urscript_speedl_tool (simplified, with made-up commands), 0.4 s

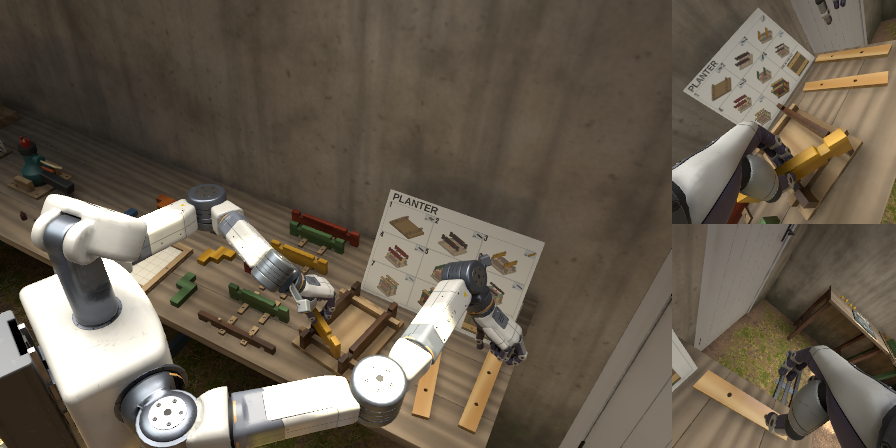R 382 999 757, 0 100 1, 88 0 -48, 54, tips 15 12 124, 24 81 125, 6 81 125, -10 40 66, -22 39 59. L -16 1017 862, 0 100 0, -86 0 -51, 8, tips 15 -34 124, 24 -57 125, 6 -58 125, -10 -42 56, -22 -42 51. Base. Camera 1994, 2 64 77, 100 -2 0

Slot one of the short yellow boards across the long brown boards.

right: speedl(in_tool([0.000, 0.000, 0.000, 0.00, 0.00, 0.00]), a=5)
right: rq_move(112)
right: set_thumb([0.000, 0.000, 0.000])
right: set_index([0.000, 0.000, 0.000])
right: set_middle([0.000, 0.000, 0.000])
right: set_ring([0.000, 0.000, 0.000])
right: set_little([0.000, 0.000, 0.000])
left: speedl(in_tool([0.047, -0.027, 0.012, 0.00, -0.01, -0.68]), a=5)
left: rq_move(255)
left: set_thumb([0.000, 0.000, 0.000])
left: set_index([0.000, 0.000, 0.000])
left: set_middle([0.000, 0.000, 0.000])
left: set_ring([0.000, 0.000, 0.000])
left: set_little([0.000, 0.000, 0.000])
set_base([0.000, 0.000, 0.000])
